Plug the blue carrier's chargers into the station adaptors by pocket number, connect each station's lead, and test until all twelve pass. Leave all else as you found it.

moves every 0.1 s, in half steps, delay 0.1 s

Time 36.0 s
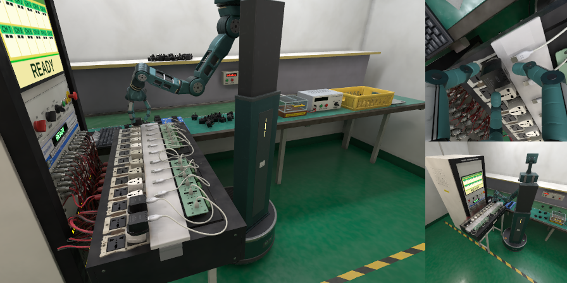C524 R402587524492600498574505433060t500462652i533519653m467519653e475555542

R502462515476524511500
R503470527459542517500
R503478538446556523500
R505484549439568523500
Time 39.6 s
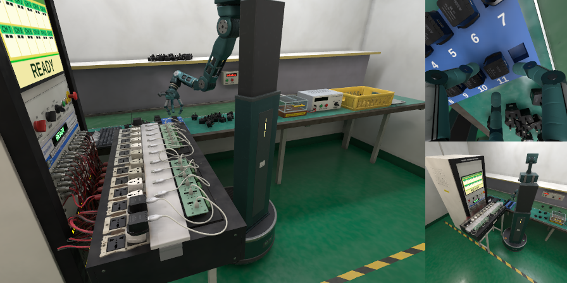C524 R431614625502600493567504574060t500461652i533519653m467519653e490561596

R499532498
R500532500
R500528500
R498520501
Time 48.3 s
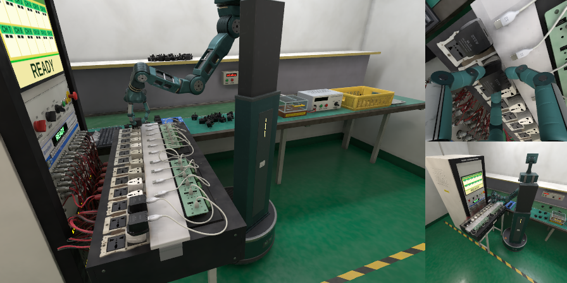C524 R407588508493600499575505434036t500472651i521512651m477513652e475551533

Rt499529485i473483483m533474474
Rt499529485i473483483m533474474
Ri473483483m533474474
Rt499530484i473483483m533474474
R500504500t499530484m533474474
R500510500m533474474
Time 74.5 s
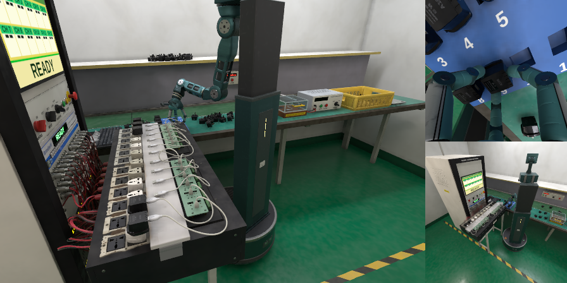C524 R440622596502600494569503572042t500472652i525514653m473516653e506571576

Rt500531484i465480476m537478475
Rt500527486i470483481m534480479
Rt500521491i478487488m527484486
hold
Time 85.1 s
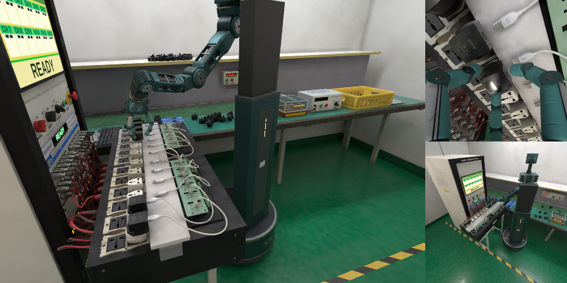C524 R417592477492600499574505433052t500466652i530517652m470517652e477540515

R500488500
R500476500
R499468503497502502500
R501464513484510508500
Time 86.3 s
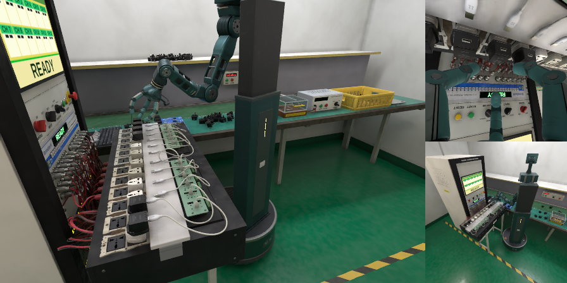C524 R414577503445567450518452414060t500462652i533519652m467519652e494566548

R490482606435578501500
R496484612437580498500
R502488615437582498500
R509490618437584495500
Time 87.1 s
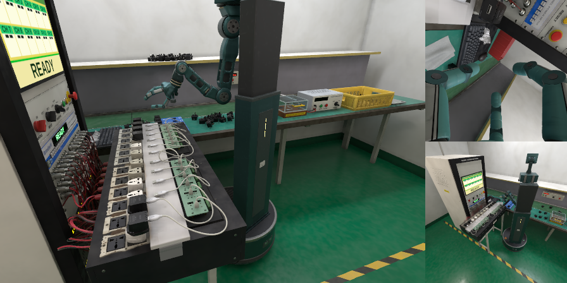C524 R416572553409541498459409511060t500462652i533519652m467519652e513572565

R537508600438584492500
R541516590437582490500
R544526581438582488500
R546538568437580483500
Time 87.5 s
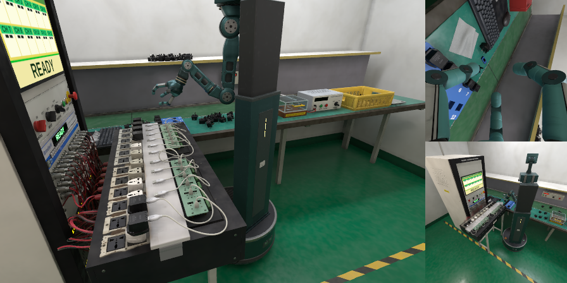C524 R425576573421554529479432570060t500462652i533519652m467519652e519572567

R545550556437578479500
R544562543436576474500
R544572531437576469500
R539580520436574463500
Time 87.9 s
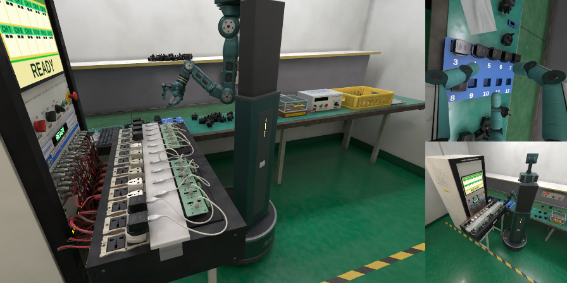C524 R435589583453582533518472594060t500462652i533519652m467519652e519572567

R534586509436570460500
R528584503443562458500
R525578498448554460500
R518558495460542466500
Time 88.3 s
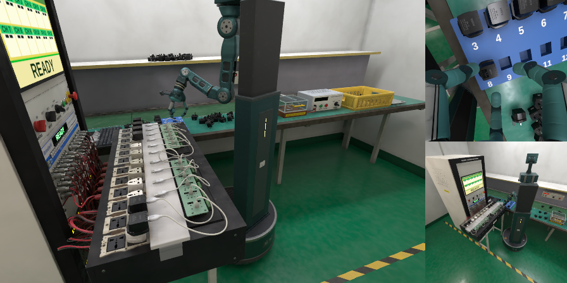C524 R443607583491599506557500582060t500462652i533519652m467519652e515572569

R511540495473528477500
R505520497486514490500
hold
R502500499500500500500
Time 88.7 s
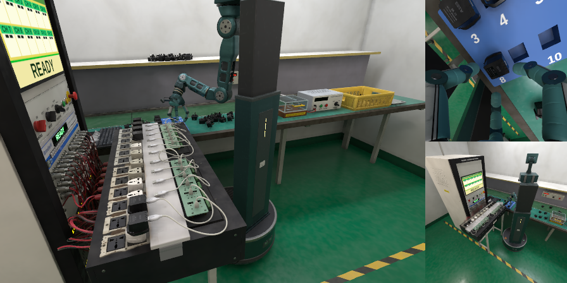C524 R445613582502600493568504574060t500462652i533519652m467519652e513572571

hold
hold
R500506500
R500514500500500500500
R500522500500502500500
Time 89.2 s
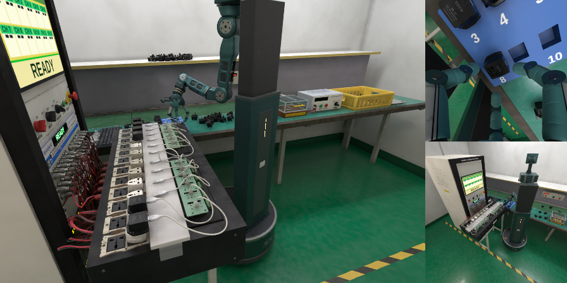C524 R445614582502600494567503574060t500462652i533519652m467519652e513572570

R500530500
R500532500500502500500
R501530502
R501522502
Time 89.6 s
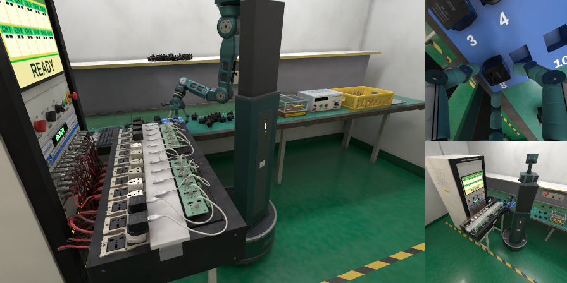C524 R445620582502600493569503573060t500462652i533519652m467519652e514572570

R500514500
R500508500
hold
R500500500
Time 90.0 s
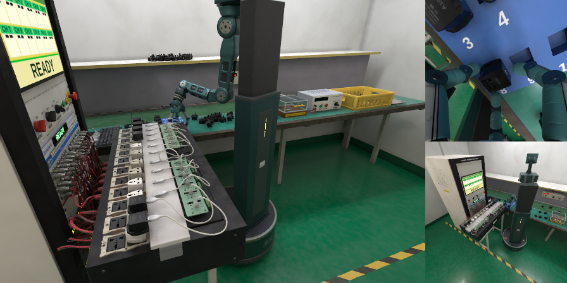C524 R445623582502600493569503573060t500462652i533519652m467519652e515572570

hold
hold
Rt500504500i496498500m504498500
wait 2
Rt500504500i496498500m504498500
Ri496498500
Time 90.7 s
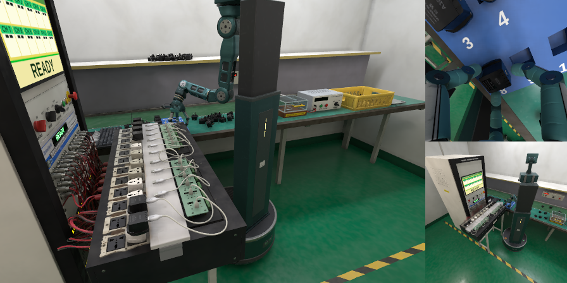C524 R445622582502600494569503573052t500466652i530517652m471517652e515572570

Rt500504500m503498500
Rt500504500i496498500m503498500
Ri496498500m503498500
Rt500504500m503498500
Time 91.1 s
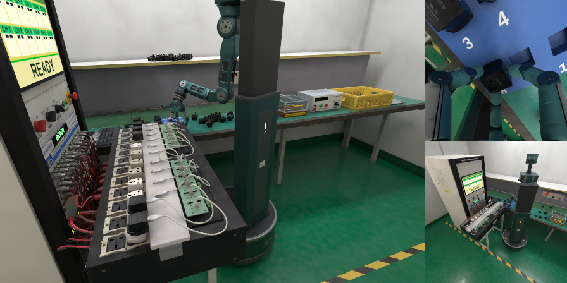C524 R445622582502600493569503573043t500470652i526515652m474515652e515572570

Rt500499500i496498500m499500500
Rt500507498i491495497m509495497
Rt500518492i478487488m523487488
Rt500529486i468482478m535480478
Rt500529486i468482478m535480477
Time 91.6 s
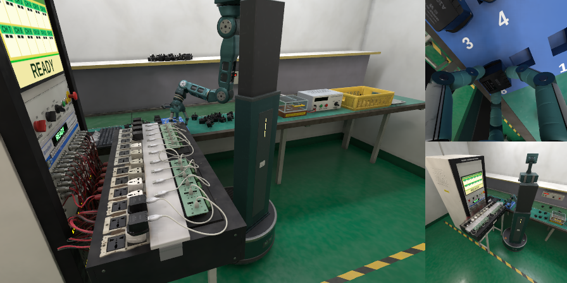C524 R445622582502600494569503573037t500472652i521512651m476514652e515572570

Rt500528486i470483480m534480478
hold
hold
R500496500m533480478
R500490500
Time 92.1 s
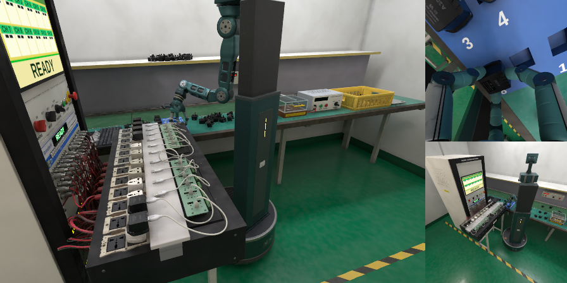C524 R445622582502600494569503573035t500473651i520512650m476514651e515572570

R500482500
R500474500
R500464500i471483481m533479478
R500452500501498502500m533479478
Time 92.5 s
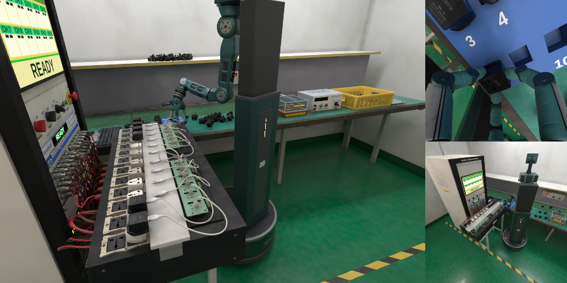C524 R445617582502600494569503573035t500473651i520512650m476514651e514572570

R496434500509492511500m533479478
R493418500519484519500m533479478
R488404500534472531500m533479477
R481394500546464542500m533479477
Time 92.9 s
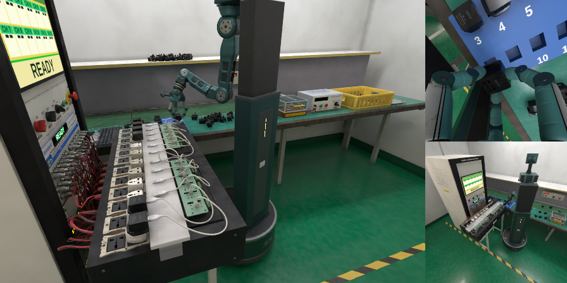C524 R443600582488599507559501581035t500473651i520512650m476514651e515572569

R472390497552456548500m533479478
R462390496556452547500m533479478
R447396491557450542500m533478478
R435404487557448537500m533478478
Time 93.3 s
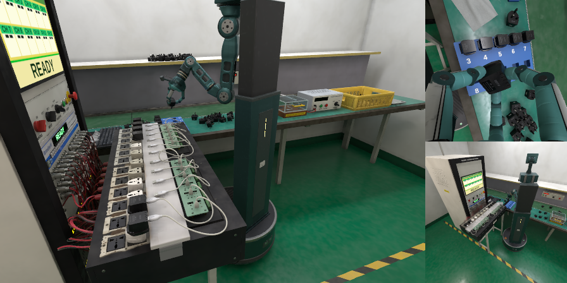C524 R434576582449580533531481593035t500473651i520512650m476514651e515572568

R430416476556446533500m533478478
R433426462559444529500i471483482m532478478
R443440444563440524500m532478478
R459452431563438521500m532478478
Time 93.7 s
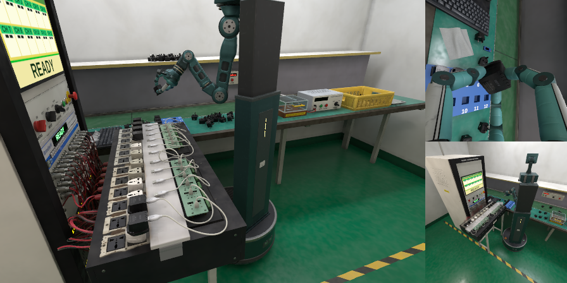C524 R419560575420550534501445583035t500473651i520512651m477514651e508571567

R475470428560442516500m532478477
R489484434552448512500m532478477
R497494450538460507500m532478477
R500498467524474504500m532477477
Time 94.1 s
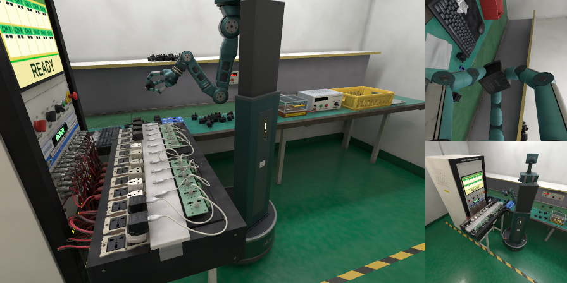C524 R415555560407532517481417553035t500473651i520512651m477514651e508572565

R501500483511488502500m532477477
Rm532477477
Rm532477477
Rm532477477
Rm532477477
R500510500i472483482m532477477e494510499
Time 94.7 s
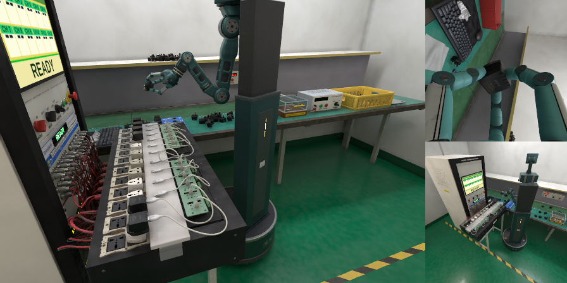C524 R415555558406530514479415548035t500473651i520512651m477514651e509572565

R500526500t499528485m532477477e494528499
R500542500m532477477e497542499
R500548500m532477477e503546501
R500552500m532476477e504546500
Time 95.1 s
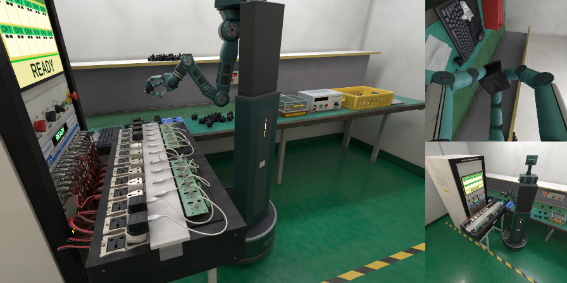C524 R415561558406530514479415548035t500473651i520512651m476514651e509579565

R500546500m532476476e500544500
R500532500502500499500i472484482m532476476e492538498
R500514500m532476477e492520498
R500502500m532476477
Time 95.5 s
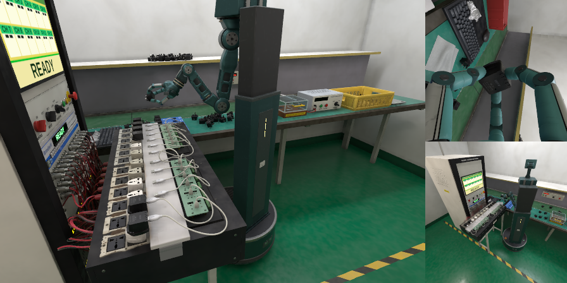C524 R415570558406531514479414547035t500473651i520512651m476514651e508587565

Ri472484483m532476477
Rt499528485m532476476
Rt499528485i473484483m532476476
R499500498500498500500t499528485m532476476
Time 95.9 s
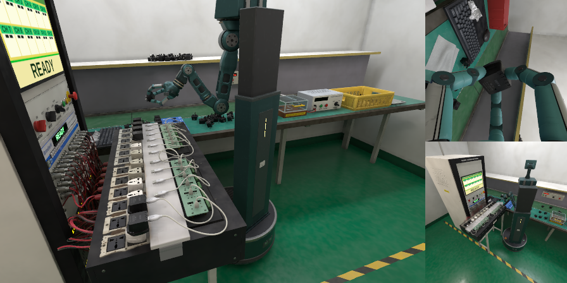C524 R415570558406531514479414547035t500473651i520512651m476514651e508587565

R497502488507492500500t499528485m532476476
R493504471515484502500t499528485m532476476
R489506445531468504500t499528485m532476476
R485508421544452505500t499528485m532476476
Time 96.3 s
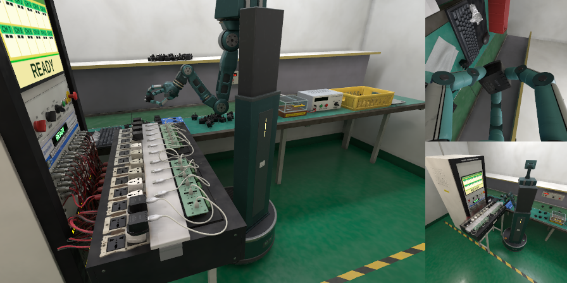C524 R414570554405529508476411538035t500473651i520512651m476514651e508587564

R483508399554442506500t499528485m532475476
R486508385559436507500t499528485m532475476
R492504377562432508500t499528485m532475476
R501502376561432511500t499528485i473484484m532475476
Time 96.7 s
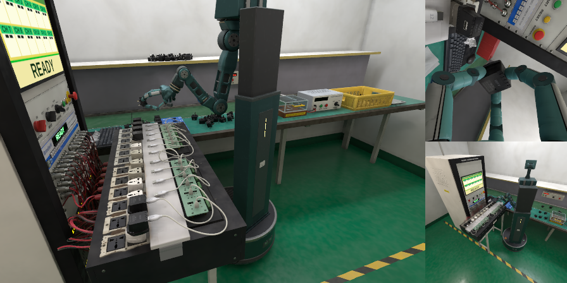C524 R411572531406527478475404489035t500473651i520512651m477514651e503585558

R511500377560430512500t499528485m532475476
R520498378560430512500t499528485m532475476
R531498381562432512500t499528485m532475476
R538502385562432512500t499529485i473485484m532475476
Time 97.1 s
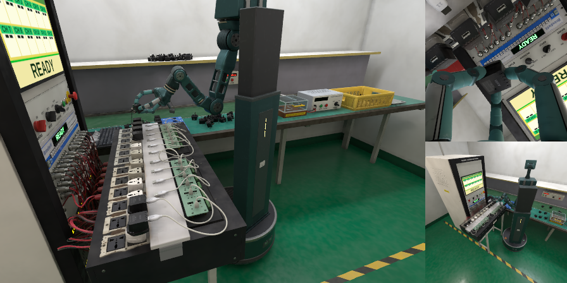C524 R414572504423537448501419441035t500473651i520512651m477514651e496582548

R542504388563432510500t499529485m532475476
R542506388566432507500t499529485m532475475
R541510389569436501500t499529485m532475475
R535514392572440494500t499529485m532475475
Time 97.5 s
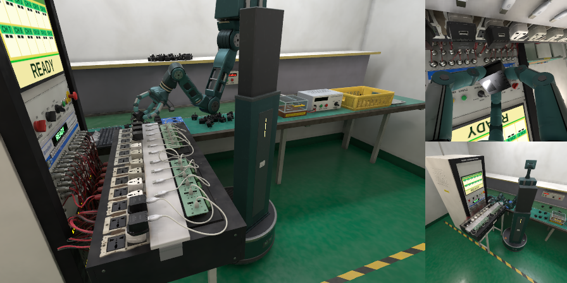C524 R423574480449561439541455420035t500473651i520512651m477514651e491575532

R529514403572448487500t499529485i474485484m532475475
R521514418571456481500t499529485m532475475
R515510438561468477500t499529485m532475475
R510506456553478478500t499529485m532474475
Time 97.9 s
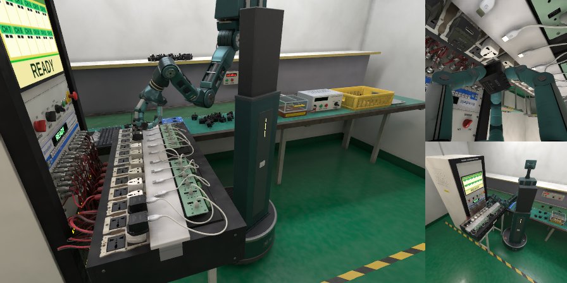C524 R429578461476591467567490426035t500473651i520512651m477514651e485556511

R508504469544484479500m532474475
R505504478534490483500m532474475
R503504486524494489500t499529485m532474475
R503502493513496494500t499529485m532474475
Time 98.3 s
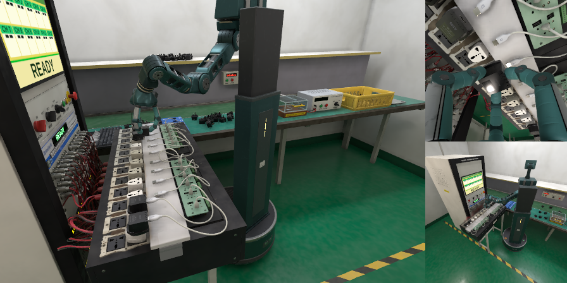C524 R431579455492600494573502432035t500473651i520512651m477514651e481539500

R502500499t499529485i474485485m532474475
Rt499529485m532474475
Rt499529485m532474475
Rt499529485m532474475
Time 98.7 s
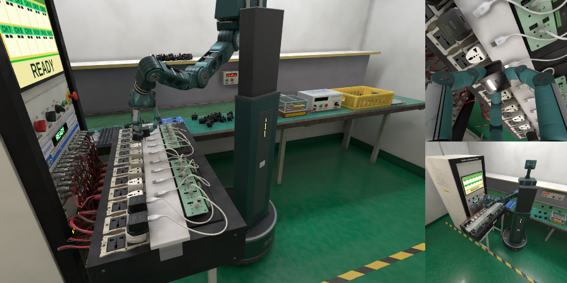C524 R431579455494600498574503433035t500473651i520512651m477514651e481537499

Rt499529485i475485485m532474475
R495502503t499529485m532474475
R487506509t499529485m532474475
R477512517501500502500t499529485m532474475
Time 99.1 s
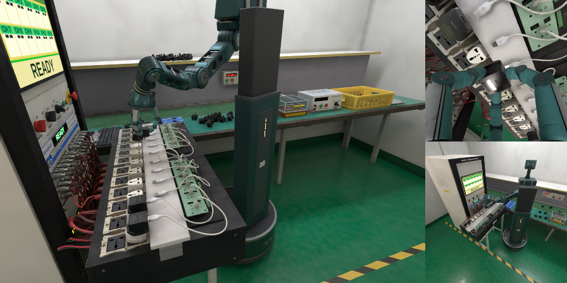C524 R430580455494600497574503433035t500473651i520512651m477514651e480538500

R467516523t499529484m532474474
R464518525501502502500t499529484m532474474
R468520520t499529484m532474474
R480518513501500502500t499528485m532474475
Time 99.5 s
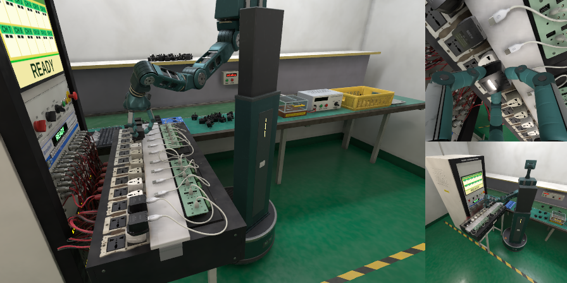C524 R423583460493600498574504433035t500473651i520512651m477514651e477539503

R490512506t499528485m532474475
R498506501t499528485m532474475
Rt499529485m532474475
Rt499529485i475486486m532473475
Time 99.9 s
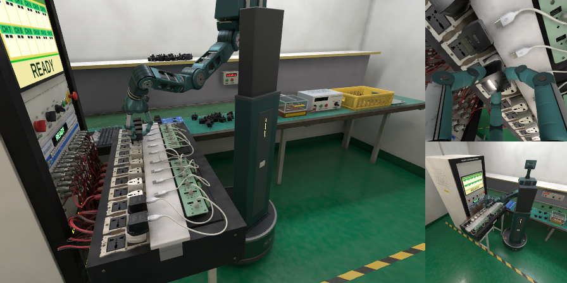C524 R422585461492600499574505433035t500473651i520512651m477514651e477539503

Rt499529485m532473475
Rt499528485m532474475
R500500500t499528485m532474475
R501502502t499528485m532473475
R501506502t499529485i476486486m532473475
R501512502t499529485m532473475
R500512500t499528485m532473475
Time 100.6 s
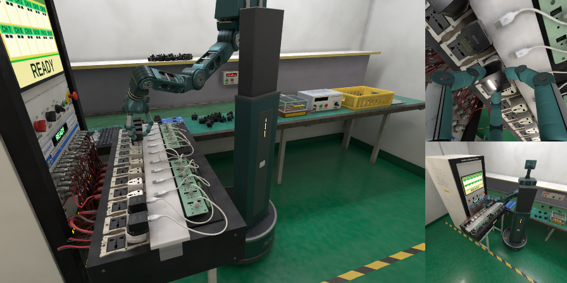C524 R422586461492600499574505433035t500473651i520512651m477514651e477540503

R500512500t499528485m531473475
R500508500t499528485m531474476
Rt499528485m531473476
Rt499528485m531473475
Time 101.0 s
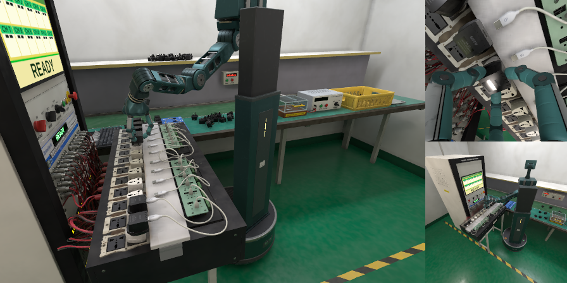C524 R422588461492600499574505433035t500473651i520512651m477514651e477540503

Rt499528485m531473475
Rt499528485m531473475
R500504500t499528485m531473475
R500510500t499528485m531473475
R500516500t499528485m531473475
R500522500t499528486m531473476
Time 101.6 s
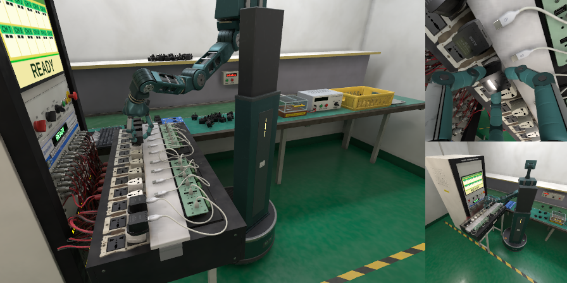C524 R422589461492600498574505433035t500473651i520512651m477514651e477540503

R500526500t499527486i477487487m531473476
R500530500t499527486m530474477
R500530500t499527486m530473477
R500528500t499527486m530473477
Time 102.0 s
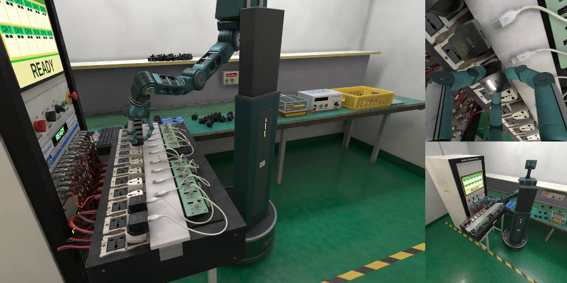C524 R422591461491600498574505433035t500473651i520512651m477514651e477540504

R498522501502498496500t500527487i469482479m533481479
R500514500
R500508500
R500500500
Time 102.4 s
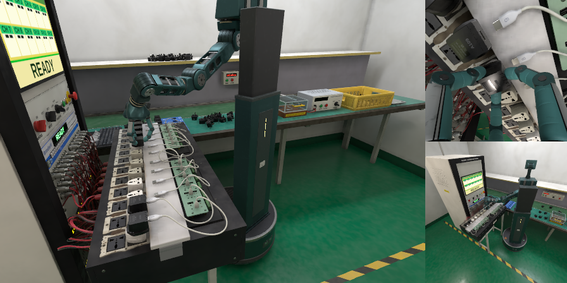C524 R422592461492600499574505433035t500473651i520511651m477514651e477540504

R500498500
R500498500500500500500
hold
hold
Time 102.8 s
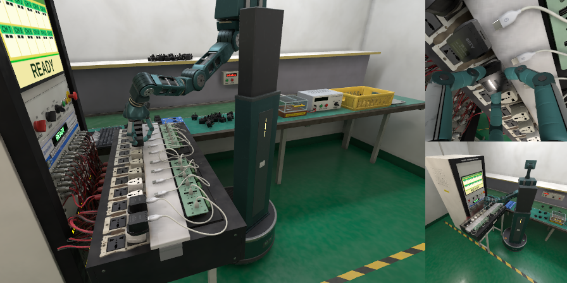C524 R422592461492600499574505433035t500473651i520511651m477514651e477541504

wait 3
R500496500
hold
hold
Rt500520492i478487487m525485487
Rt500506498i493496497m508495497
Rt500499500i501500500m499500500
Rt500499500
Rt500499500i501501500m499501500
Rt500498499i501501499m499501499
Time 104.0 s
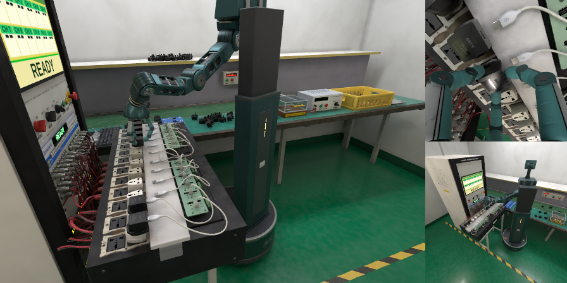C524 R422591461492600499574505433041t500470652i523513652m474515652e477540504

Rt500497499i502501499m498501499
hold
Rt500499500m499501500
Rt500500501i504502501m499501501
Rt500499501i505503501m498501501
hold
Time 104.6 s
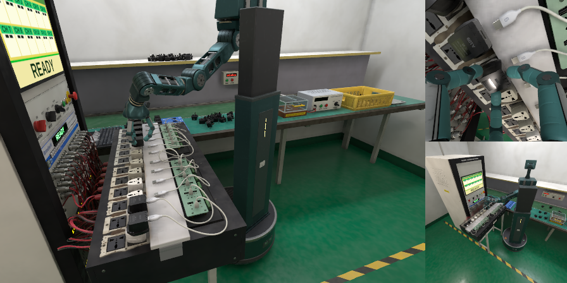C524 R422591461492600499574505433046t500468651i525515651m472516651e477540504

Ri503502501
hold
Rt500499501
hold
Rt500498500i501501500m498501500
R500498500t500496500i504502501m496503501
R500494500
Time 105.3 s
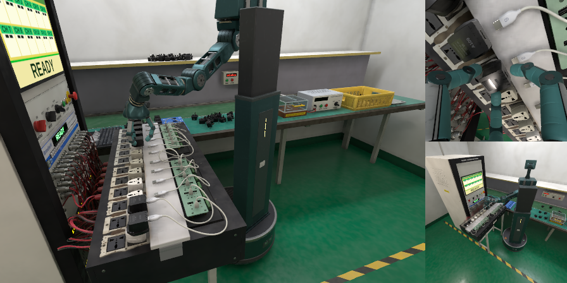C524 R422591461492600499574505433052t500465652i530517652m470517652e477540504

R500482500i503502500
R498468501
R489452505497508499500
R472438508493518497500
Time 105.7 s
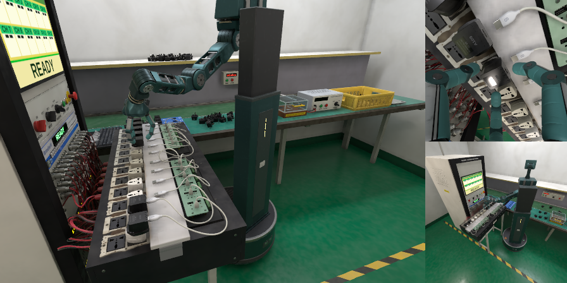C524 R422587461492600499574505433059t500462652i533519652m467519653e476538503

R446426513486534497500
R420418520477548498500
R403418526469558503500
R396424533462562510500
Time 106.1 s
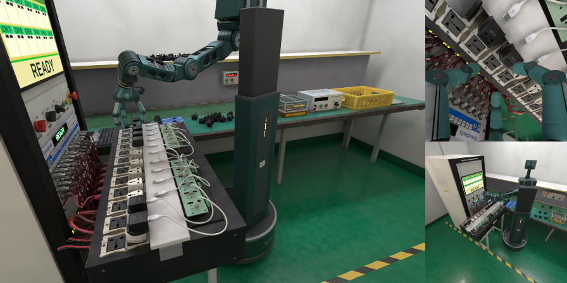C524 R409571464492599488552494415059t500462652i533519652m467519653e464521505

R393432544458566512500
R393440556458568512500
R398452570463568512500
R402464581465570508500
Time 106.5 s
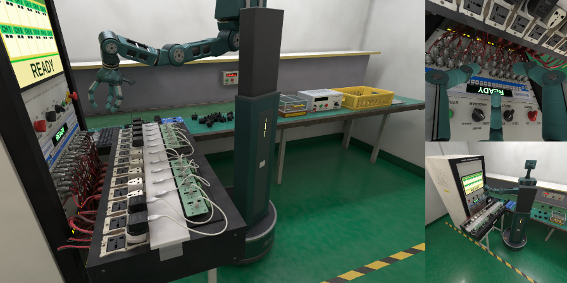C524 R386557473472591468509469405059t500462652i533519652m467519653e453514516

R410476593467572507500
R416486603468572506500
R426496611472570504500
R432496617472570501500
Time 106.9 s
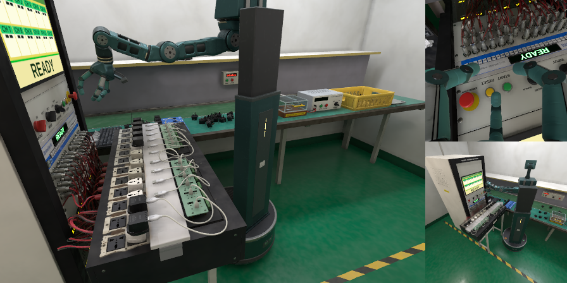C524 R366552494450581468464447423060t500462652i533519652m467519653e445513529

R443500622474570500500
R450500627476570499500
R459502628477570498500
R465498631478570500500
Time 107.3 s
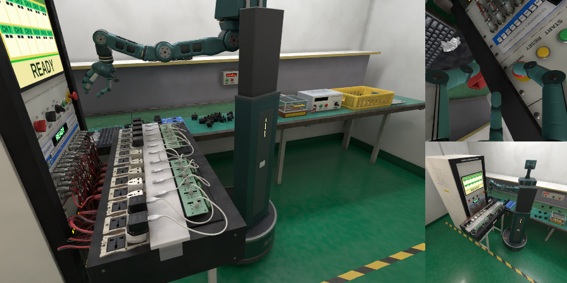C524 R354552520437576483433436462060t500462652i533519652m467519653e439512544

R475500632478570500500
R482502632477568498500
R489500628479566497500
R495498619481562496500
